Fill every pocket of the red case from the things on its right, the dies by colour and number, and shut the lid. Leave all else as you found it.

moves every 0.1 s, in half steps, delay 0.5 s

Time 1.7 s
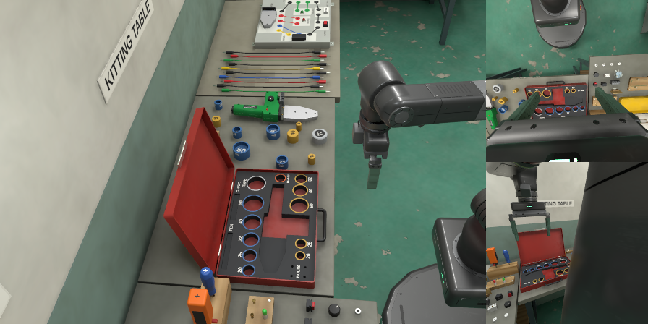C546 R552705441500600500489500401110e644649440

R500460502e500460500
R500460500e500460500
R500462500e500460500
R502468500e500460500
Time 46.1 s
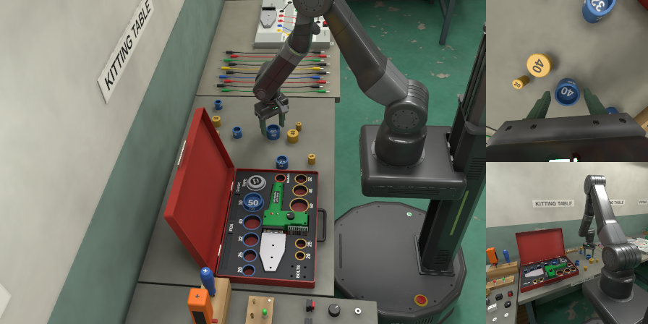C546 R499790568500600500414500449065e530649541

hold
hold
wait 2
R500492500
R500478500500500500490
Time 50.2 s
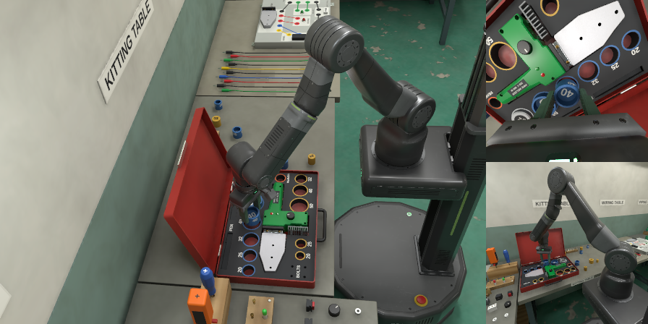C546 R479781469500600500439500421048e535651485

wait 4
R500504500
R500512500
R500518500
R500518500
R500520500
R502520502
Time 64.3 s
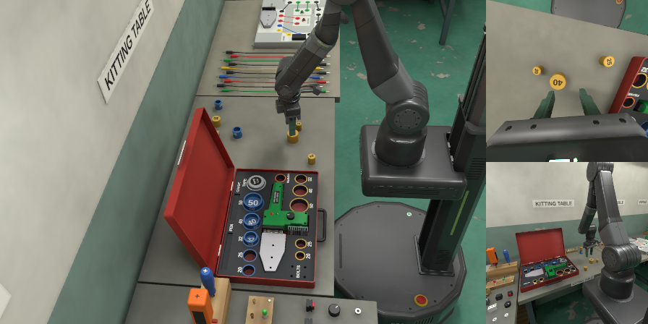C546 R514779557500600500515500401048e547637532

hold
hold
hold
R502500498
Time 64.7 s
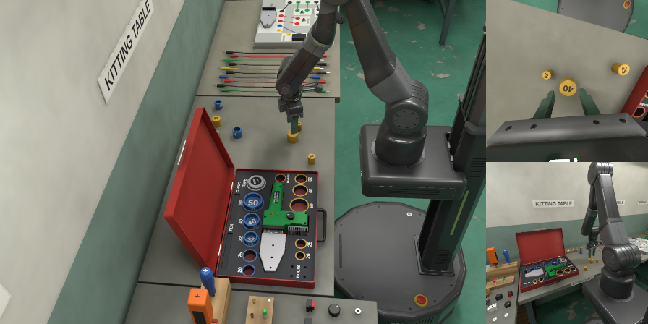C546 R515782561500600500519500402048e544639536

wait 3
R500508498500500500507
R500518496
R502528496
R502534496
R502530498
R500522500
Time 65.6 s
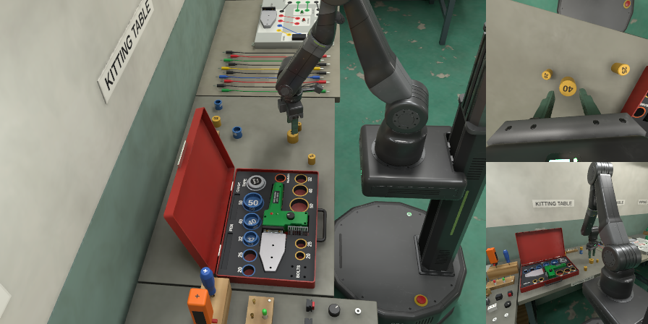C546 R515782561500600500519500402048e544639536

R502512500
hold
hold
hold
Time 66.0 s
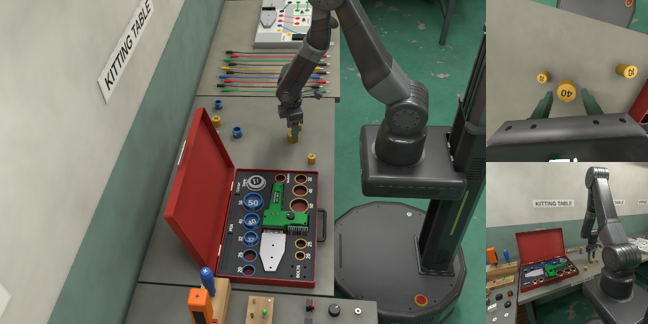C546 R515789560500600500519500402055e538642537

R502498498500500500476
hold
hold
hold
hold
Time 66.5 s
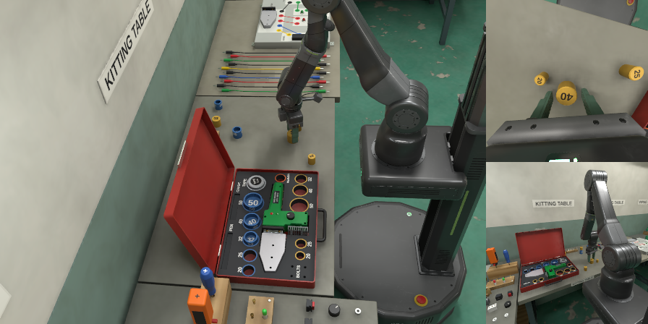C546 R515791560500600500519500402055e535645538

hold
R500492500
R500478500
R502460496500500502490
R502440486
R503432468
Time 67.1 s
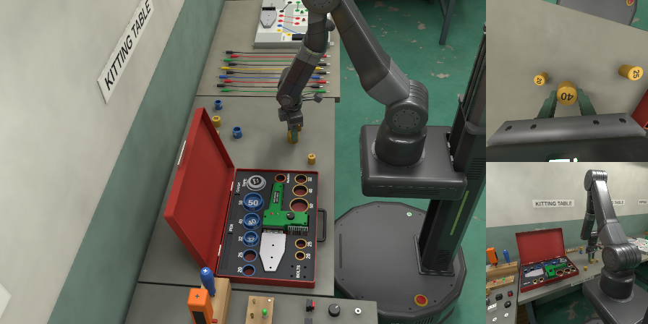C546 R515791560500600500519500402039e535645538

R502438443
R504454421
R504472407
R503486399498498500500
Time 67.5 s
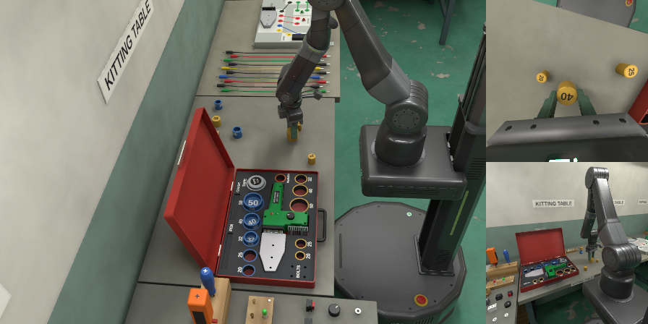C546 R515786560500600500519500402039e540642536

R503494395
R503498395498498500500
R503502395
R503504397498498500500
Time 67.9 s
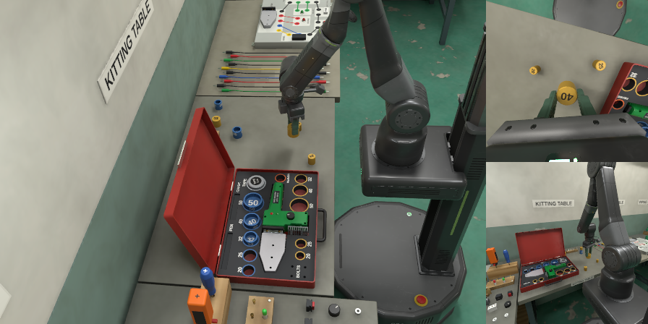C546 R516774549499600501519501402039e553633527

R503508397
R502518405
R502530421
R500534448498498498500
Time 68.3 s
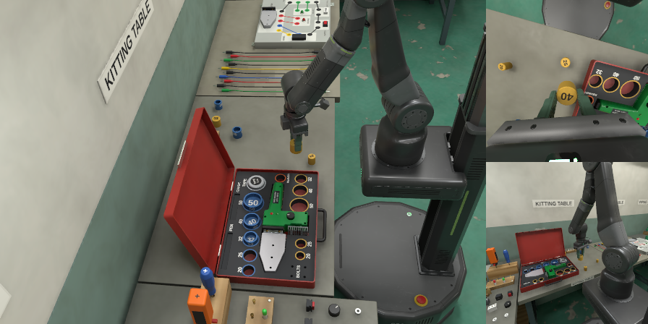C546 R516772526499600501520501402039e558632516

R499534474
R501524494500500500500
R502510500
hold
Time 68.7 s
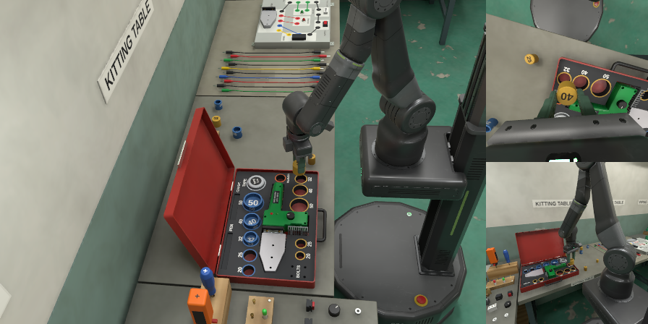C546 R517774505499600501521501402039e558633505

hold
hold
hold
R500500502
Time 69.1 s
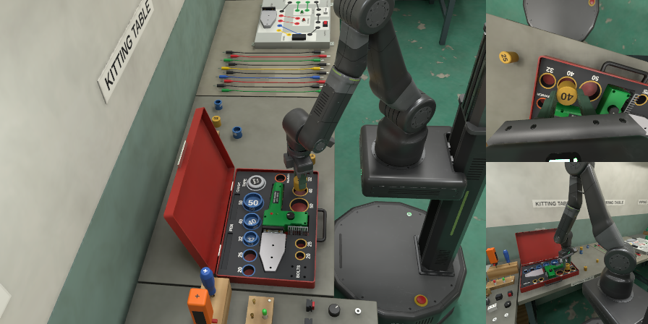C546 R517781497500600500521500402039e552637498

hold
R500498502
hold
hold
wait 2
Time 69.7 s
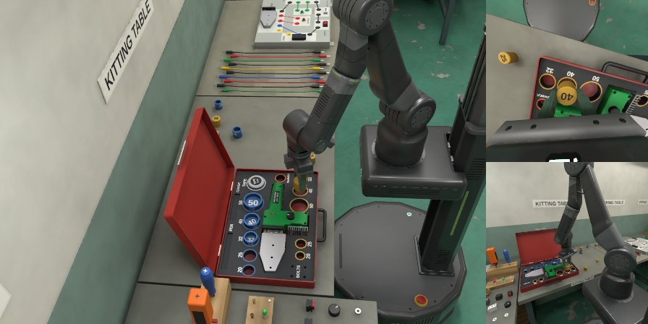C546 R517781497500600500521500402039e552637498

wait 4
R500506502
R500512500
R502518500
R502522500
R500522502
R500522502
R502518502
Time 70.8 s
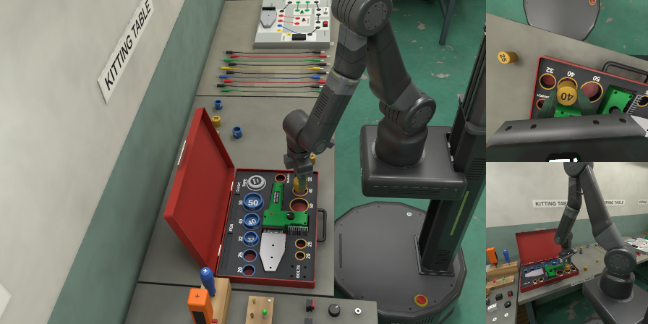C546 R516782498500600500521500402039e551637497

R502514500
R500508500
hold
hold
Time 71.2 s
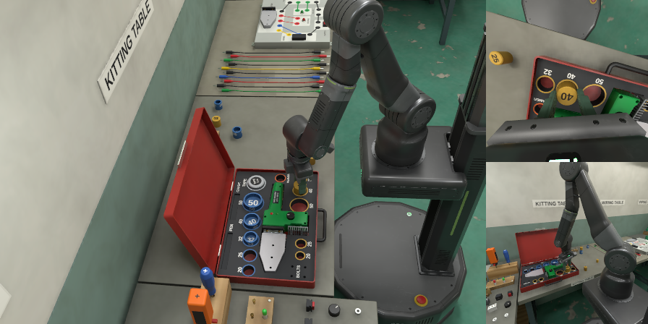C546 R516787497500600500521500402039e546640495

R502498502
hold
hold
hold
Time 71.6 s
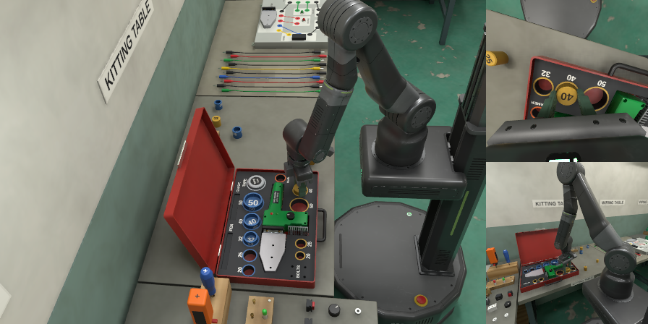C546 R516790497500600500521500402039e543643493

R500500500500500500511
hold
hold
hold
R502492502
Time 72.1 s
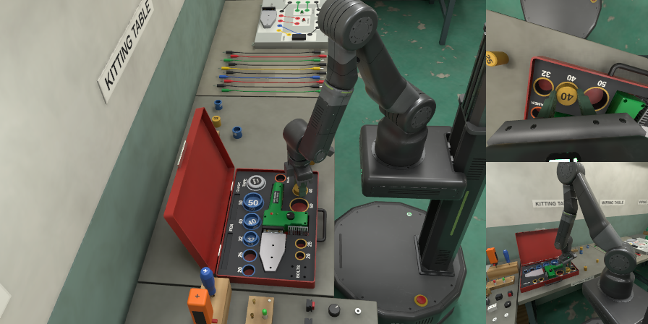C546 R516790497500600500521500402039e543643493

R502478502
R497464508
R486452522498498500500
R474450541498494500500
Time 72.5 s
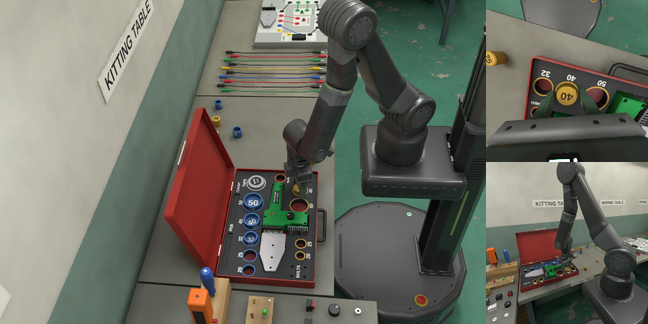C546 R516790497500600500521500402050e543643493

R459462565500492500500
R445476584502490500500
R440488593502488500500
R438496593500488500500
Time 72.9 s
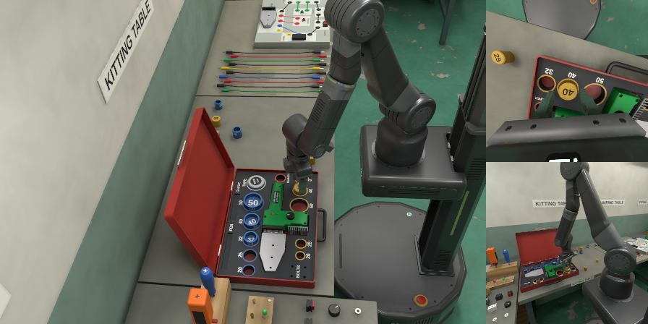C546 R516784498500600500522500402050e547640496

R438500593500490500500
R438502595502490500500
R438500593502488502500
R438500593500488502500
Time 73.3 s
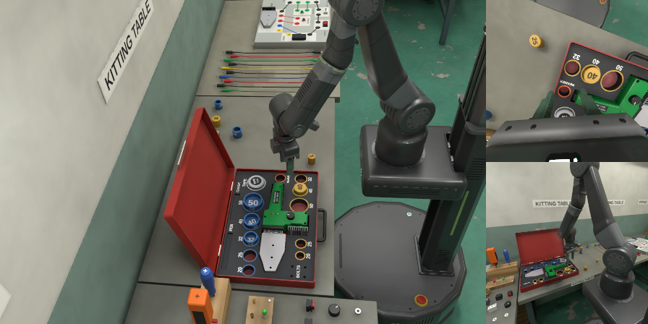C546 R506777513500600500528500404050e549636507

R438500593500488502500
R440500593502488500500
R439502591502488500500
R441506589502490502500
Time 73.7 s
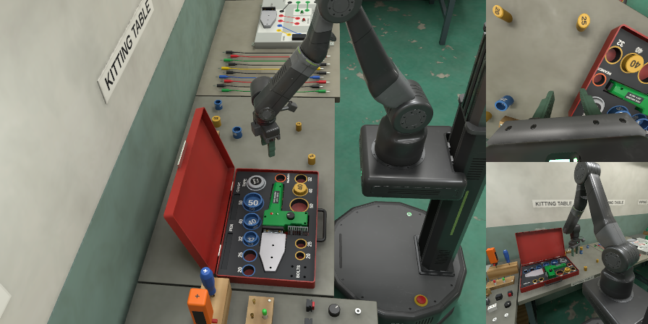C546 R492777533500600500536499407050e541640518

R446512582502490502500
R457518565500492500500
R474524539500496500500
R490520517
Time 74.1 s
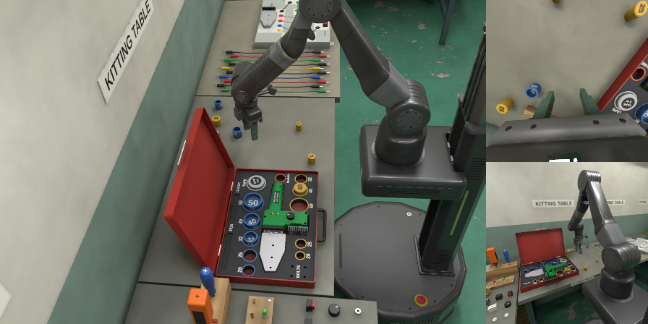C546 R478777554500600499545499410050e532646529

R497510506
R500504502
hold
hold
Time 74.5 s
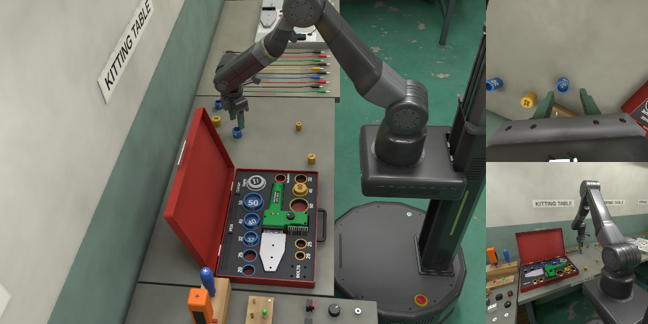C546 R467781570500600499550499414050e524654539

hold
R500498498500498500500
hold
R502504498
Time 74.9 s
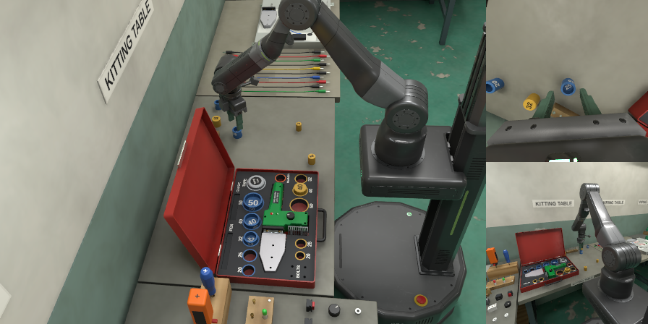C546 R466783571500600500550500414050e521657541

R504512498
R502522496
R502528496
R502528496
R502520498
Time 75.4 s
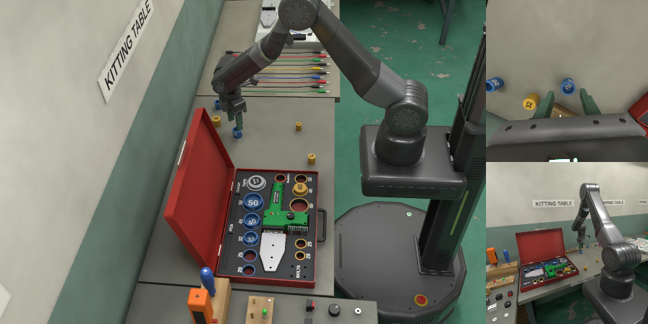C546 R466783571500600500551500414050e521657541

R502510500
hold
hold
hold
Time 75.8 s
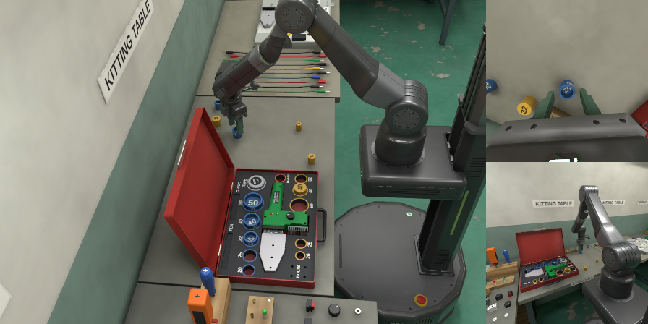C546 R466789571500600500551499414050e519659541

hold
hold
R502498498
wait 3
R502498498500500502476
hold
hold
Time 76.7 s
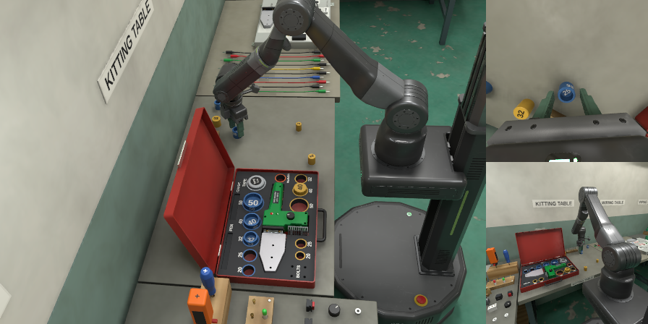C546 R466791570500600500551500414050e518661541

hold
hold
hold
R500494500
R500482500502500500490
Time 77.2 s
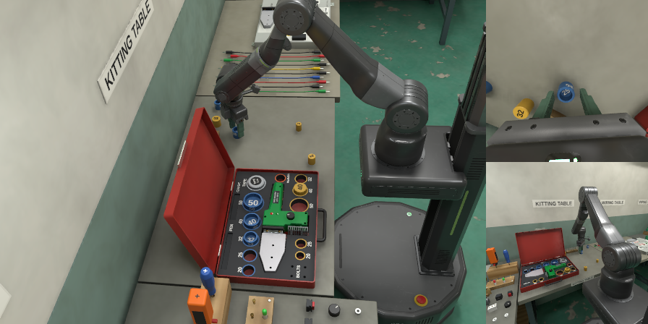C546 R466791570499600500551500414040e518660541

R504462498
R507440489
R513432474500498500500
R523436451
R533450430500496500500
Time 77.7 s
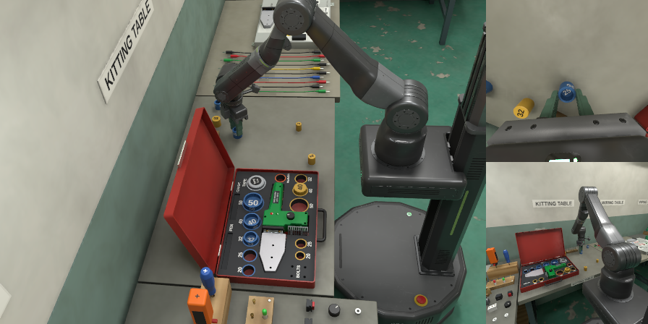C546 R466790570499600500551500414033e518660541

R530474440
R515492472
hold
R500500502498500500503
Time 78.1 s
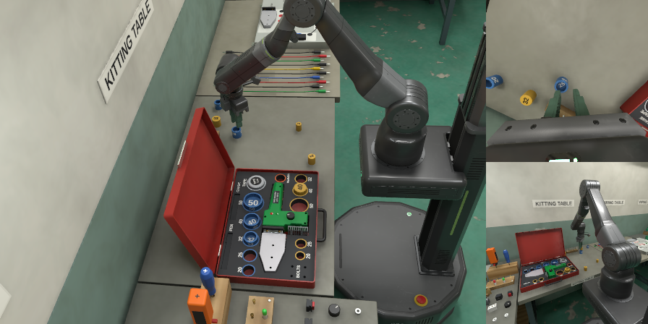C546 R468778566499600501552501414023e524653538

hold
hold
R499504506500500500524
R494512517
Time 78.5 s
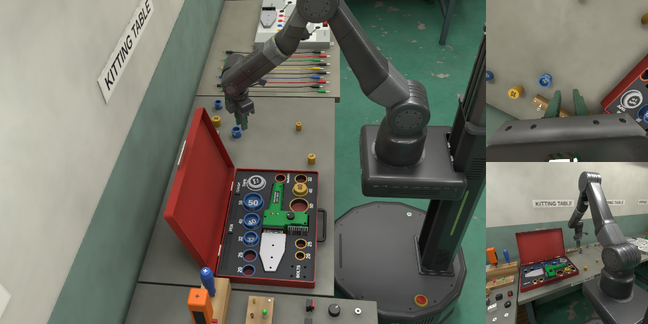C546 R472773557499600501553501415023e531647531

R485522530
R480528540
R479530547
R481530544
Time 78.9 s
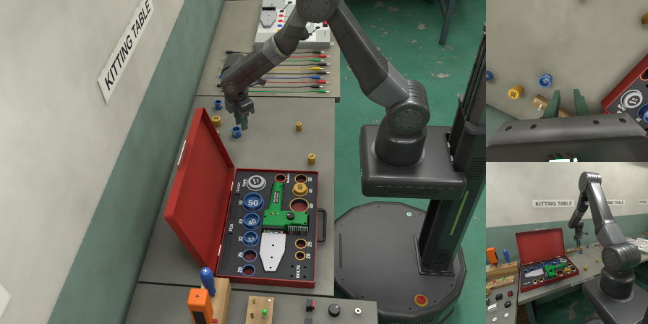C546 R472773557499600500553500415036e531647532

R485522532
R492514519
R497506510
hold
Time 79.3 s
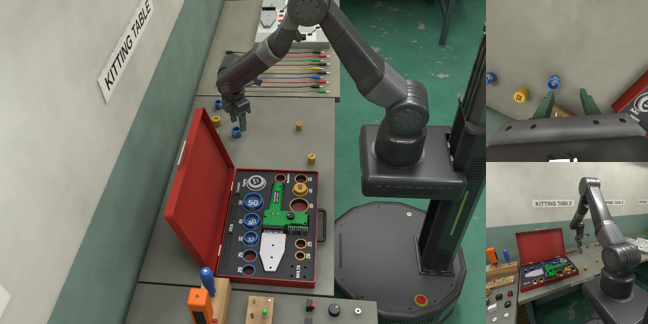C546 R469778564500600500553500415050e526651535

hold
hold
R500506500
R500514502
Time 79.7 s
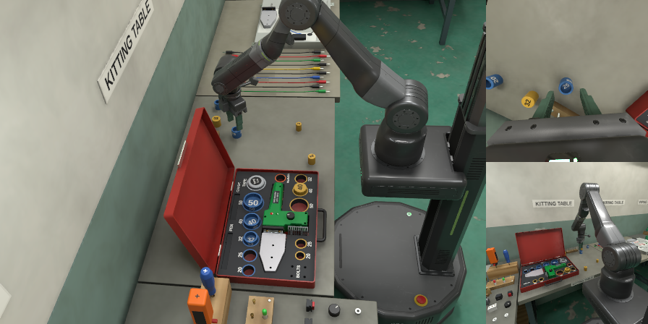C546 R466783571500600500553500415050e522656540

R502524504500500498500
R502528504
R502526502
R502518500
R502510498
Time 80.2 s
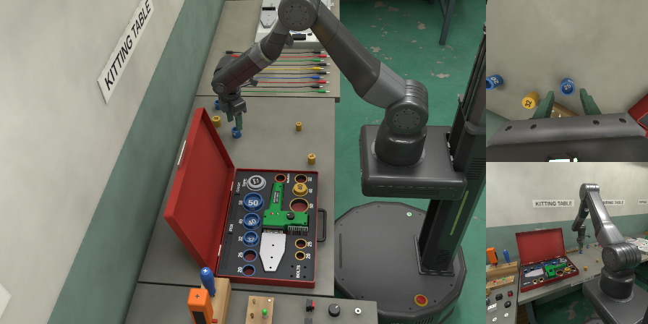C546 R465784571499600500553500415050e521657540

hold
hold
hold
R502498500500500500475
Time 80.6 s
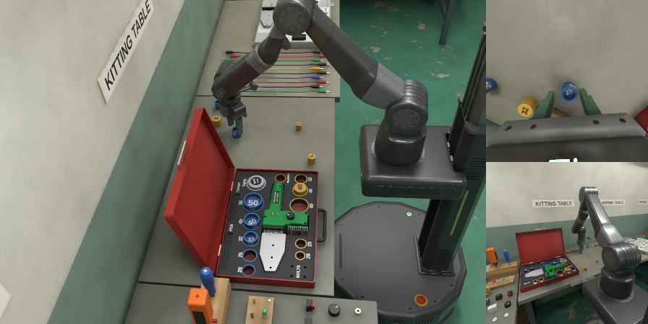C546 R465790572500600500553500415050e518661542

hold
hold
hold
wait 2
R502492500
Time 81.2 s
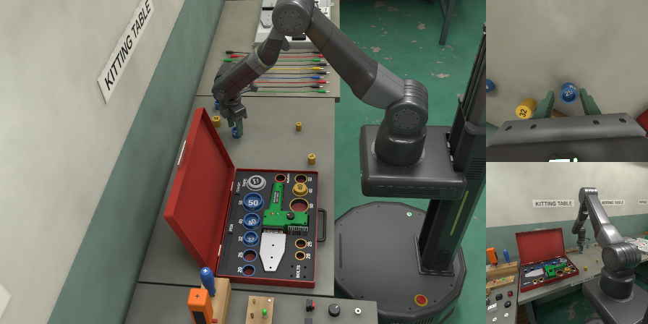C546 R465791572501600500553500415050e517661542

R502478500500500502490
R503458494
R506436485
R515430468502498498500
R527436447
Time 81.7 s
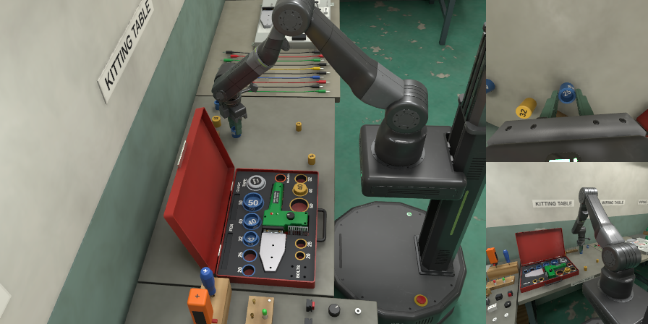C546 R465791572501600500553499415033e517661542

R534454426500498500500
R541474413498496500500
R542490405498496500500
R540496401500496500500
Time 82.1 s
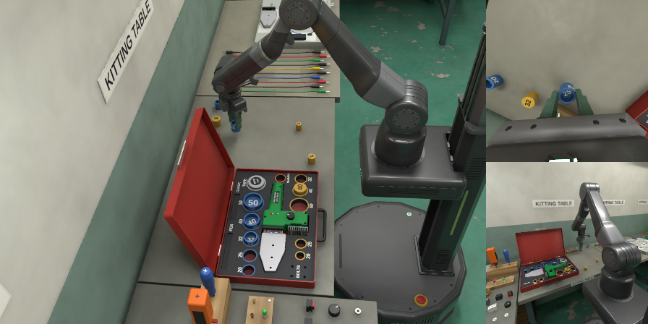C546 R466780570500600500553500415033e522656540

R533498398500496500500
R525498397500496500500
R517498396498496500500
R511498394498496500500
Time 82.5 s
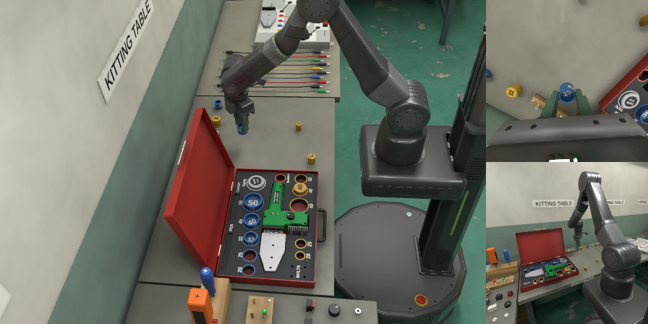C546 R474772553500600500555500417033e531646531

R505498395500496500500
R499500396500494500500
R497500394
R495498394498496500500
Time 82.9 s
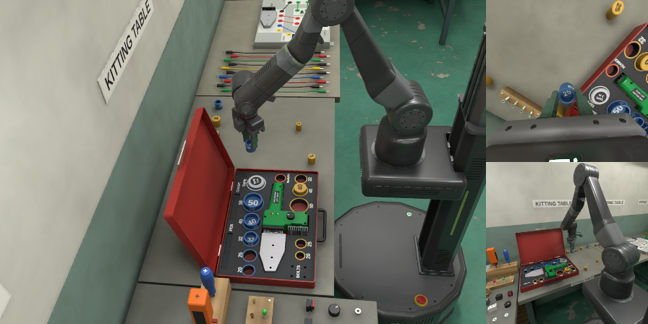C546 R480772531500600501558501418033e537642519

R495498396498496500500
R495498396498496500500
R495498396498496500500
R495498396498496500500
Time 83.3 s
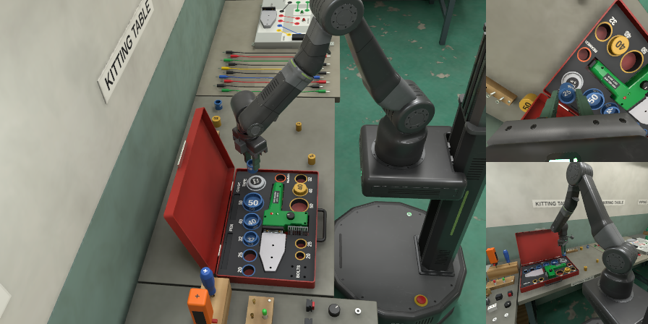C546 R480772508500600501561501421033e539642508

R495500396500496500500
R495500396500496500500
R495500396498496500500
R495504396498496500500
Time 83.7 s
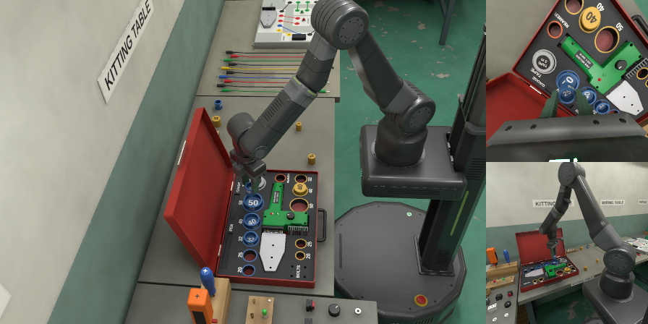C546 R479772485500600501563501422033e540644496

R496516406498496500500
R498528422
R498532446498498500500
R499532474
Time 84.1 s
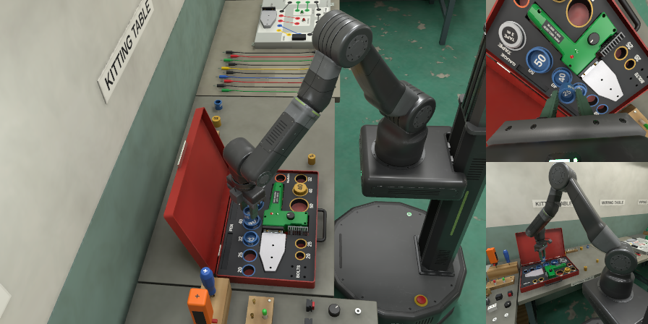C546 R477773461500600501565501424033e539648485

R501522494
R502508500
hold
hold
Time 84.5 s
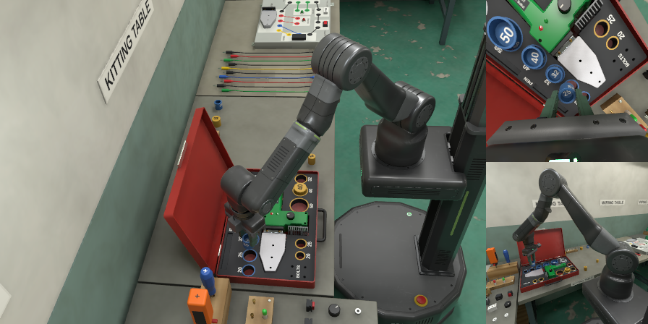C546 R476777442500600500567500426033e538655474

hold
hold
R500498504
hold
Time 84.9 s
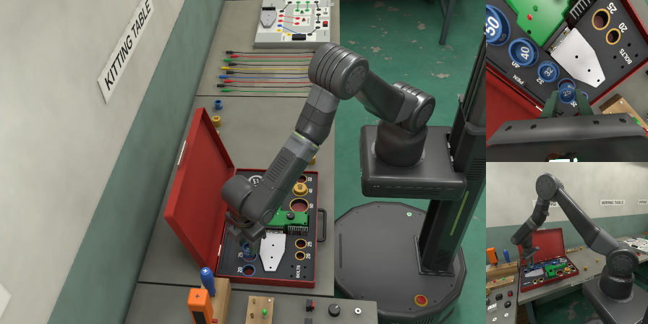C546 R476781440500600500567500426033e536659470

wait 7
R504506502
R504516502
R502524502
R502528502
R502526502
R502520502
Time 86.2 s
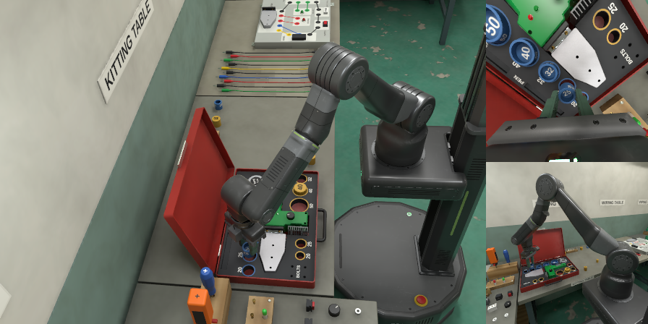C546 R476781440500600500567500426033e536659470

R502510502
hold
hold
R502498502500500500515
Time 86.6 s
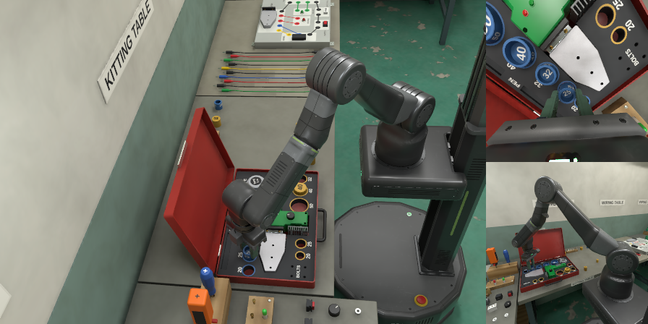C546 R476787440500600500567500426033e534661469

hold
hold
hold
R502496502
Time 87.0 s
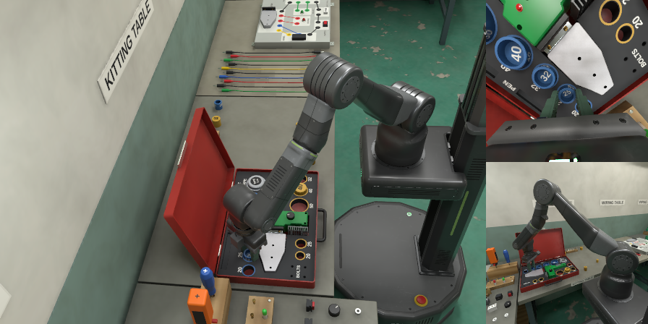C546 R476790440500600500567500426033e533663468

R502484502
R502468504
R502454518
R502448538500498502500
R505456568
